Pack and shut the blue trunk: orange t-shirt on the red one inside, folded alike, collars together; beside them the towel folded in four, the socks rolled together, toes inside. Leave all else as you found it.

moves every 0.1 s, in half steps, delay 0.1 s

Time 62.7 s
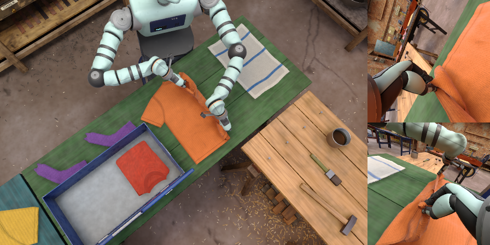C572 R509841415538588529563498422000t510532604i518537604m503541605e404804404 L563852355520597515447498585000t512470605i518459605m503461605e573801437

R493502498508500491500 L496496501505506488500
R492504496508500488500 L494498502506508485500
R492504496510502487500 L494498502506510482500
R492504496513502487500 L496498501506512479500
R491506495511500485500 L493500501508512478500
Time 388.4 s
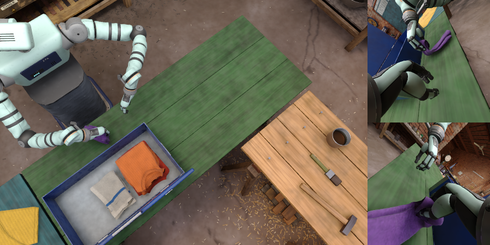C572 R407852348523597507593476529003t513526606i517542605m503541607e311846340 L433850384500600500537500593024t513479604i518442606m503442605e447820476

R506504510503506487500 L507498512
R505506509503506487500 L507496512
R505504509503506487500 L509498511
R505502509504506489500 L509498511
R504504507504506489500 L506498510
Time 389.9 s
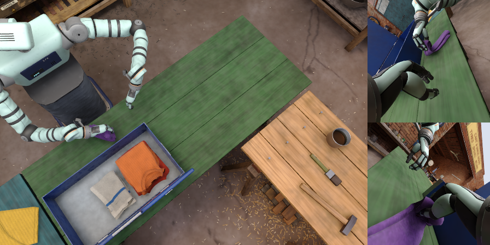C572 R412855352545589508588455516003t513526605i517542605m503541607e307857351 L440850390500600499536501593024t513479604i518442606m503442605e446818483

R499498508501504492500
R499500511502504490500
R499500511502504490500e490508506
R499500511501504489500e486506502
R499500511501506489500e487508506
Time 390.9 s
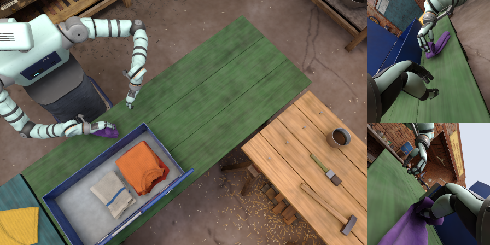C572 R414857358562578505578438507003t513526605i517542605m503542607e301862357 L440850390500600499536500593024t513479604i518442606m503442605e446818483

R498506510500504484500
R496506508501504486500
R495506507500504487500e486508509
R497506505500504487500e487504503
R497506505501504489500e488502502
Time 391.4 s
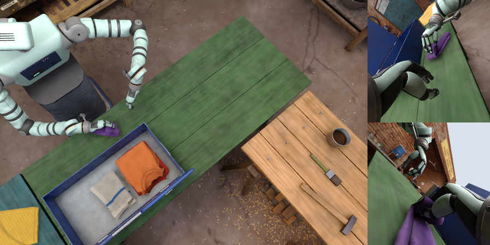C572 R414859360572570503569428504003t513526605i517542605m503542607e297865362 L440850390500600499536501593024t513479604i518442606m503442605e446818483

R497506505502504490500
R495504504501504492500
hold
hold
hold
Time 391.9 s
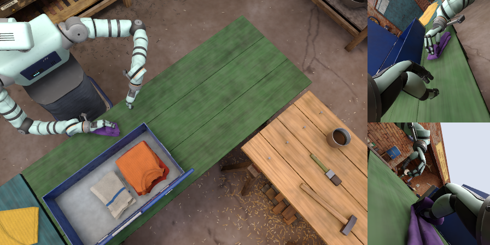C572 R414860361576565501565424501003t512526605i517542605m503542607e294867364 L440850390500600499536500593024t513479604i518442606m503442605e446818483

hold
R496496501500498513500
R493496504501498526500t502517495i500492497m501497497e517494489
R491496502499500533500t501502498i502510501m500512499e522488479
R494496500498502535500t500487499i501522501m500523499e528482474
R493494501498500535500t500482499i500523500m500526499e530474464
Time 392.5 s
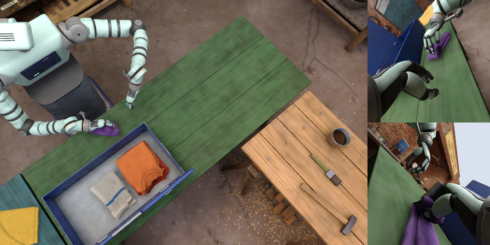C572 R412861361562578501578438502008t513527605i518547606m503548606e297866362 L440850390500600499536501593024t513479604i518442606m503442605e446818483

R490496501500500537500t500481500i500521498m500518499e531468453
R492496499500500537500t500490500i500511498e536466459
R492494499498500535500t500496500i500504499
R490494501500500534500i500501500
R490494501499500533500
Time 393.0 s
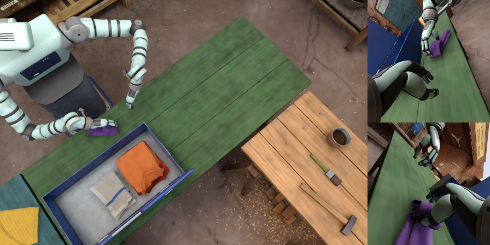C572 R410861361532595501595468502048t513509605i518570605m503570605e306858352 L440850390500600499536500593024t513479604i518442606m503442605e446817483

R490492501499500530500
R490492501499500527500
R490494501499500524500
R490494501498500520500
R490494501500500516500t500501500
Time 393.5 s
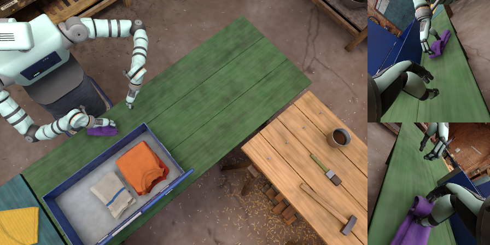C572 R407860361507600500600493502049t513508604i518570605m503570605e315851348 L440850390500600499536500593024t513479604i518442606m503442605e446818483

R489494499499500514500
R492492499499500514500
R493492501500500513500
hold
hold
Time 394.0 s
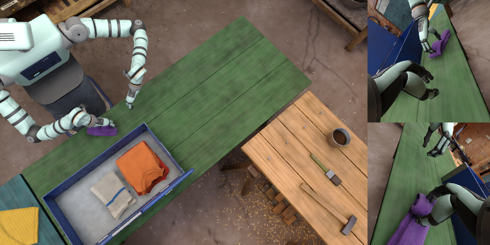C572 R404859361494600500600506502048t513509604i518570605m503570605e319846347 L440850390500600499536500593024t513479604i518442606m503442605e446817483

R497496500500500500500
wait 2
R496492501500500497500t500497500i500503500m500503500
R496488501501500492500t500491500i500509500m500509500
R497488500501500489500t500486500i500514500m500514500
R499488498501500489500t500487500i500512500m500513500
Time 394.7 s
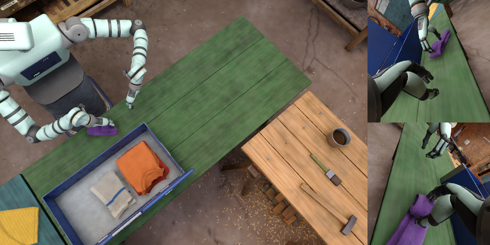C572 R404858361497600500600503502058t512504605i518575605m503575605e319847346 L440850390500600499536501593024t513479604i518442606m503442605e446818483

R502490499500500487500
R502494499500500487500
R504496499
R509500498500500503500
R512506498501500510500
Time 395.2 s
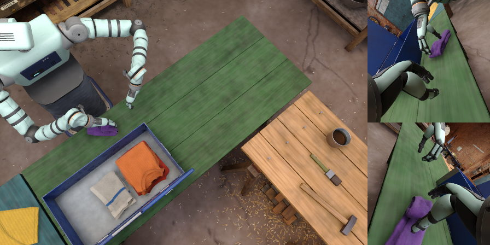C572 R406857360505600500600495502079t512493604i518585605m503585605e316849347 L439850390500600499536500593024t513479604i518442606m503442605e446818483

R510508499500500513500e521476490
R504508499499500514500e520472483
R502508499499500514500e518474485
R500506500499500514500
R500504500500500513500
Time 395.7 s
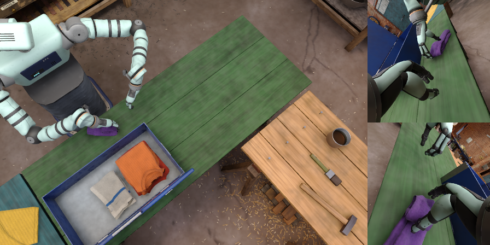C572 R408860360492600499600508502079t512493604i518585605m503585605e321843344 L440850390500600499536500593024t513479604i518442606m503442605e446818483

R498504501500500513500
R498504501499500511500e515476493
R498504501501500510500
R500502500499500508500e511478491
R498500501
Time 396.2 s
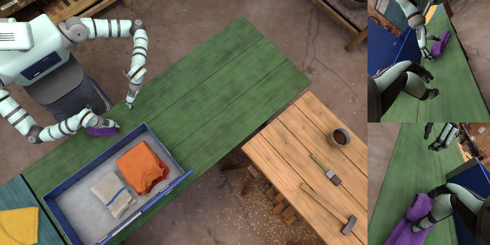C572 R408862360481598500598519502079t512493604i518585605m503585605e325838343 L440850390500600499536500593024t513479604i518442606m503442605e446817483

R497496500
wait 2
R498498501t500503500i500497500m500497500
R500500500501500502500t500508500i500491500m500492500
R500498500t500512500i500488500m500488500
R500496500t500511500i500489500m500488500
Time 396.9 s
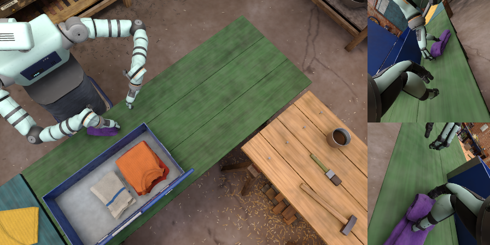C572 R408863360479598499598521502072t513497605i518581606m503583605e326836342 L440850390500600499536500593024t513479604i518442606m503442605e446817483

Rt500510500i500489500m500488500
R500496500t500511500i500489500m500488500
R501496502t500502500i500499500m500499500
Rt500506499i500497499m500499499
R498498501t500507499i500496499m500498499
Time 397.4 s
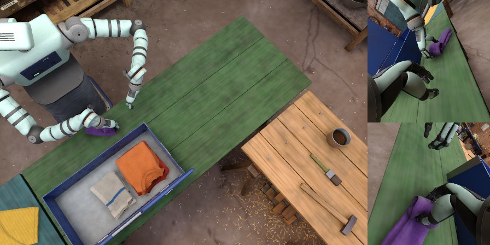C572 R409863360479598500598521502041t513512605i518565606m503566605e327836343 L440850390500600499536500593024t513479604i518442606m503442605e446817483

R500498500
Ri500496500
R501496502t500504499i500497500m500496500
R501496502500500503500t500504500i500497500
R500496500500500506500i500497500m500497500e510482494
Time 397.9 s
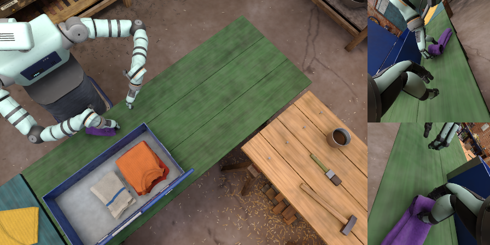C572 R410863360479598500598521502031t513518604i518561605m503564604e328835343 L440850390500600499536500593024t513479604i518442606m503442605e446817483

R500498500500500506500t500503500i500497500m500497500e511476491
R502498499500500506500e513476494
R500496500501500507500t500501500
R498496501501500507500m500499500
R498496501500500506500t500499500
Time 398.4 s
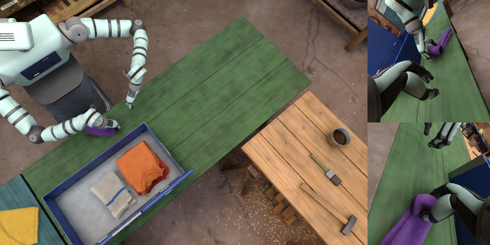C572 R411863360473596499596527502024t513522604i518557605m503560604e330830342 L440850390500600499536500593024t513479604i518442606m503442605e446817483

R498496501500500506500
Ri500501500
Rt500499501
Rm500500501
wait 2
R497496500499500493500i500499501m500499500
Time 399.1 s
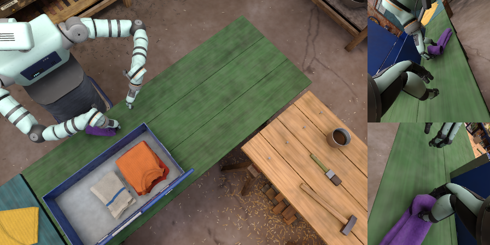C572 R411863360469595499595531502026t513520605i518558605m503560605e332829342 L440850390500600499536500593024t513479604i518442606m503442605e446817483

R496492501500500487500m500498500
R494490500500500482500
R496490501500500479500t500501500i500498500m500498500
R496490501502500477500t500502500
R496490501501500476500
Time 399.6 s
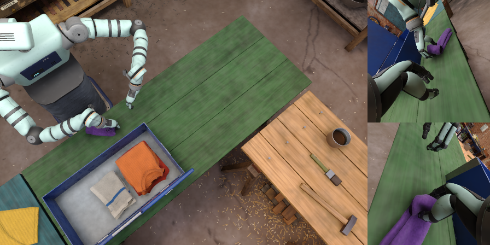C572 R411862360482598499598518502025t513520605i518557606m503558605e327833340 L440850390500600499536501593024t513479604i518442606m503442605e446817483

R494490500499500474500i500499500m500499500
R493490501501500473500t500501500i500499500
R493492501501500473500m500498500
R494492500501500473500t500502500i500499500
R494492500501500470500i500499500
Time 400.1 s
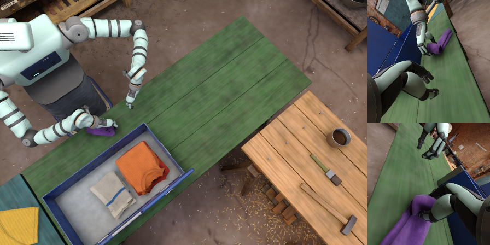C572 R411860360506600500600494502022t513522605i518556606m503557605e318840339 L440850390500600499536501593024t513479604i518442606m503442605e446818483

R493494501500500469500i500498500m500499500
R493496501500500469500m500499500
R494496502503500469500t500502500m500498500
R496496501503500469500i500498500
R494496500500500469500
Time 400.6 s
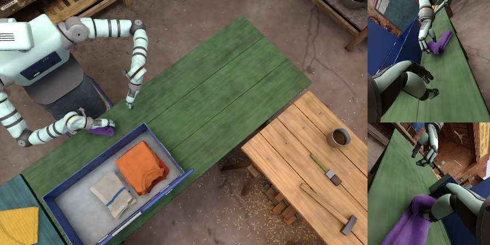C572 R411859360534594501594466502018t513523605i518554606m503555605e306850342 L440850390500600499536501593024t513479604i518442606m503442605e446818483

R493498501500500469500t500502499m500498499
R493500501501500470500i500498499
R494500500500500472500
R494500500501500473500m500499500
R493502501502500475500t500501500
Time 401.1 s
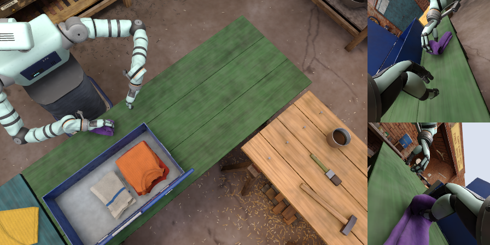C572 R410859360559580501580441502014t513525604i518552605m503553605e296858348 L440850390500600499536501593024t513479604i518442606m503442605e446818483

R494502500501500476500
R496500501499500477500
R496500501500500479500
R496502501502500480500
R496502501500500482500
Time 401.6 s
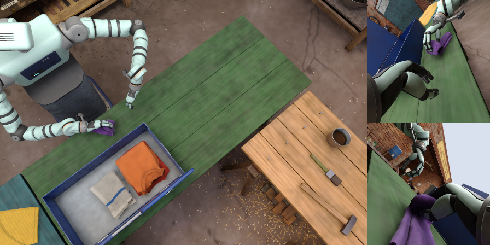C572 R410859360576565501565424501014t513525604i518551605m503552605e290862353 L440850390500600499536500593024t513479604i518442606m503442605e446818483

hold
R497498500
hold
hold
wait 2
R494494500500500516500
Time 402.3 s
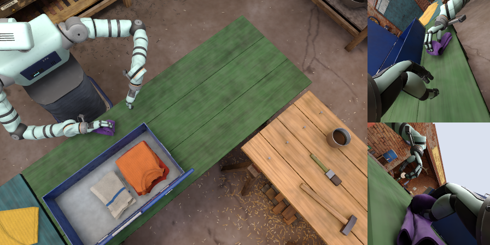C572 R410860360581559502559419501014t513525604i518551605m503552605e289863355 L440850390500600499536500593024t513479604i518442606m503442605e446818483

R492490499499500530500t500497501i500504501m500504501
R490488501498500535500t500488501i500514501m500513501
R488490502500500537500t500482500i500520500m500517500
R484492500500500537500t500483499i500517499m500517499
R482492500498500535500i500510499
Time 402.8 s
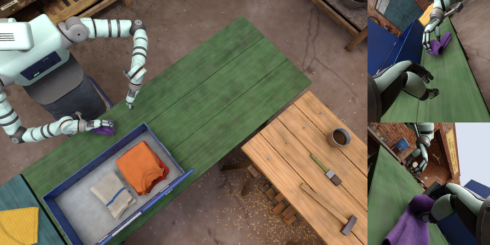C572 R407859360561580501580439502040t513513605i518566606m503565606e292859349 L440850390500600499536500593024t513479604i518442606m503442605e446818483

R480492501500500534500
R480494501499500533500t500498500
R480494498499500533500
R479494500500500531500
R480494501499500530500
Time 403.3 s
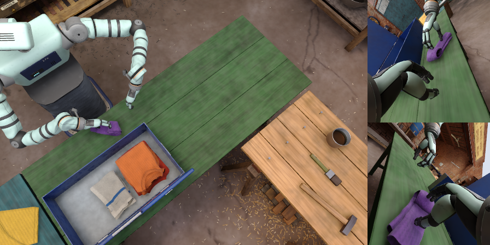C572 R402858359533595500595467502055t513505604i518572605m503573605e298852341 L440850390500600499536500593024t513479604i518442606m503442605e446818483

R480494501499500527500
R479494500499500524500
R480496498501500520500
R482498500500500516500
R484498500499500514500
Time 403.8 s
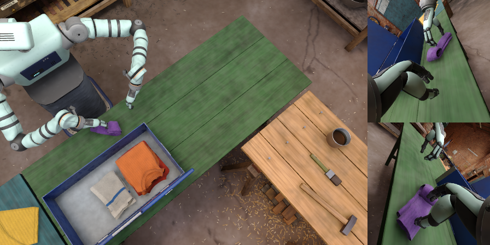C572 R396858359510599500599490502055t513505604i518573605m503573605e303844335 L440850390500600499536500593024t513479604i518442606m503442605e446818483

R490496501500500513500
R494496502501500510500
R496496501
hold
hold
hold
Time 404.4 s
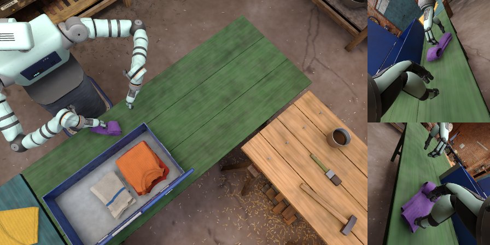C572 R394858359502600500600498502055t513505604i518573605m503573605e306841333 L440850390500600499536500593024t513479604i518442606m503442605e446818483

R500490500500500503500t500502500i500499500
R503480500499500508500t500506500i500496500m500498500
R504476502501500510500t500503500i500497500
R504478502501500510500t500503500m500499500
R506478500499500511500t499500500m500498500
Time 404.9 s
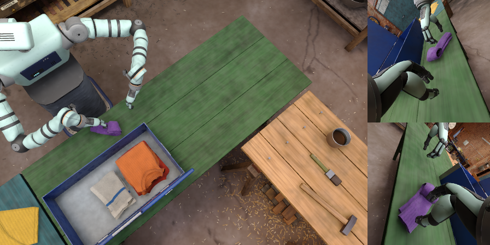C572 R395855359496600500600504502049t513509604i518570605m503572605e309837332 L440850390500600499536500593024t513479604i518442606m503442605e446818483

R507478502499498511500t499500500
R508482501499500511500
R510486499500500513500
R514488501500500513500
R517490501500500513500t501500500
